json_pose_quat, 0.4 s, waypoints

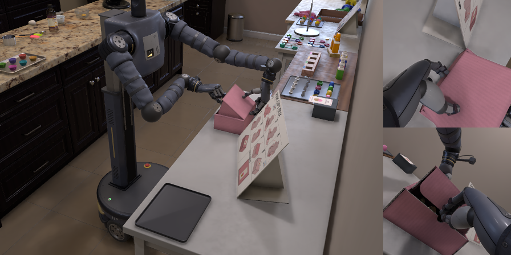R 487 71 94, 68 -2 -73, 72 18 67, 0, tips 15 42 124, 24 51 125, 6 49 124, -10 41 60, -21 40 55. L 611 103 102, -71 -22 -67, -69 43 59, 77, tips 15 0 124, 23 -93 125, 7 -92 125, -10 -40 66, -22 -39 60. Base. Camera 1166 -1485 964, -41 75 -52, 87 49 3
{"right": {"position": [0.487, 0.071, 0.094], "rotation": [0.288, 0.600, 0.711, 0.226], "gripper": 0.000, "thumb": [0.015, 0.042, 0.124], "index": [0.024, 0.051, 0.125], "middle": [0.006, 0.049, 0.124], "ring": [-0.010, 0.041, 0.060], "little": [-0.021, 0.040, 0.055]}, "left": {"position": [0.611, 0.103, 0.102], "rotation": [0.387, 0.522, -0.750, -0.123], "gripper": 0.077, "thumb": [0.015, 0.000, 0.124], "index": [0.023, -0.093, 0.125], "middle": [0.007, -0.092, 0.125], "ring": [-0.010, -0.040, 0.066], "little": [-0.022, -0.039, 0.060]}, "base": [0.000, 0.000, 0.000]}

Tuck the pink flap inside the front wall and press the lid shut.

{"right": {"position": [0.483, 0.071, 0.094], "rotation": [0.289, 0.600, 0.711, 0.226], "thumb": [0.016, 0.046, 0.122], "index": [0.023, 0.048, 0.124], "middle": [0.005, 0.050, 0.124]}, "left": {"position": [0.604, 0.104, 0.094], "rotation": [0.332, 0.545, -0.766, -0.072], "gripper": 0.074, "thumb": [0.015, -0.002, 0.125], "index": [0.024, -0.088, 0.126], "middle": [0.007, -0.093, 0.126], "ring": [-0.010, -0.040, 0.067], "little": [-0.021, -0.039, 0.060]}}
